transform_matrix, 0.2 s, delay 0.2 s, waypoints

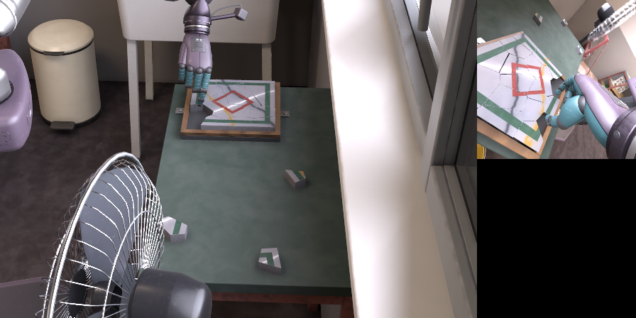R 533 177 47, -12 -1 -99, -15 -99 2, 35, tips 15 12 124, 15 81 125, 6 44 73, -10 41 62, -22 39 56. Base. Camera 235 -1382 1052, 20 77 -60, 97 -24 1
matrix: 0.982 -0.148 -0.116 0.533 -0.150 -0.989 -0.008 0.177 -0.113 0.025 -0.993 0.047; gripper: 0.035; thumb: 0.015 0.012 0.124; index: 0.015 0.081 0.125; middle: 0.006 0.044 0.073; ring: -0.010 0.041 0.062; little: -0.022 0.039 0.056
base: 0.000 0.000 0.000

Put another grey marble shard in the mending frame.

matrix: 0.934 -0.351 -0.062 0.497 -0.352 -0.936 -0.005 0.073 -0.056 0.027 -0.998 0.077; ring: -0.010 0.041 0.065; little: -0.021 0.039 0.059
